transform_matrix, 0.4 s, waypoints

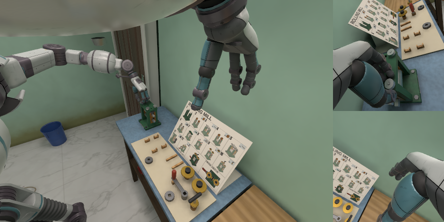R 579 -381 566, 0 0 -100, 100 0 0, 119, tips 21 -14 152, 30 130 154, 6 130 155. L 675 322 184, 0 -1 -100, -33 94 -1, 30, tips 21 -33 153, 34 -84 155, 9 -83 155. Camera 310 -566 721, 46 70 -56, 83 -55 -1
right matrix: -0.001 1.000 0.002 0.579 1.000 0.001 -0.002 -0.381 -0.002 0.002 -1.000 0.566; gripper: 0.119; thumb: 0.021 -0.014 0.152; index: 0.030 0.130 0.154; middle: 0.006 0.130 0.155
left matrix: -0.944 -0.329 0.001 0.675 -0.329 0.944 -0.006 0.322 0.001 -0.006 -1.000 0.184; gripper: 0.030; thumb: 0.021 -0.033 0.153; index: 0.034 -0.084 0.155; middle: 0.009 -0.083 0.155

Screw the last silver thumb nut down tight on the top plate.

right matrix: 0.000 1.000 0.000 0.579 1.000 0.000 0.000 -0.381 0.000 0.000 -1.000 0.566
left matrix: -0.945 -0.328 0.002 0.674 -0.328 0.945 -0.006 0.322 0.000 -0.006 -1.000 0.185; gripper: 0.020; thumb: 0.021 -0.037 0.153; index: 0.034 -0.078 0.155; middle: 0.009 -0.078 0.155
